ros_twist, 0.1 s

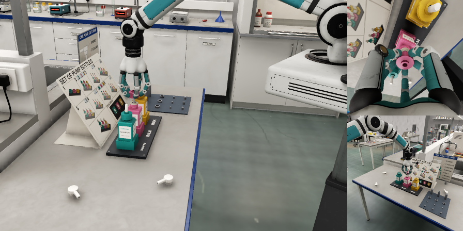R 694 208 181, -1 0 -100, -100 -6 1, 36, tips 0 -26 146, 24 -8 146, 15 21 146, -16 21 146, -25 -8 146. Base. Camera -166 1035 633, 56 -71 -42, -77 -63 4

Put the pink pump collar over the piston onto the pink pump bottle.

twist: {linear: {x: 0.000, y: 0.001, z: -0.046}, angular: {x: 0.00, y: 0.00, z: 0.00}}
gripper: {position: 0.021}
thumb: {thumb_x: 0.000, thumb_y: 0.000, thumb_z: 0.000}
index: {index_x: 0.000, index_y: 0.000, index_z: 0.000}
middle: {middle_x: 0.000, middle_y: 0.000, middle_z: 0.000}
ring: {ring_x: 0.000, ring_y: 0.000, ring_z: 0.000}
little: {little_x: 0.000, little_y: 0.000, little_z: 0.000}
cmd_vel: {linear: {x: 0.000, y: 0.000}, angular: {z: 0.00}}
